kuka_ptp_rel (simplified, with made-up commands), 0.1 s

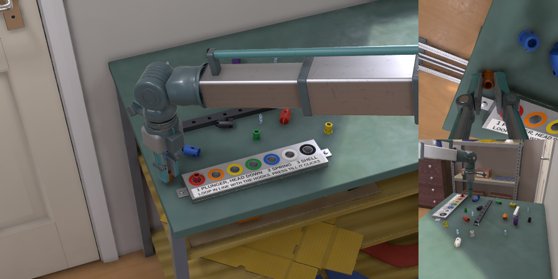R joints 24 79 166 166 0 -79 28, 759 -317 27, -1 0 -100, -79 -62 1, 14. Torso joints 695. Base. Camera 742 738 1059, -5 -74 -67, -99 11 -5

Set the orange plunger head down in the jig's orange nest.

PTP_REL {A1 0.00, A2 0.14, A3 -0.2, A4 -0.2, A5 0.00, A6 -0.14, A7 0.00}
GRIP(9.4)
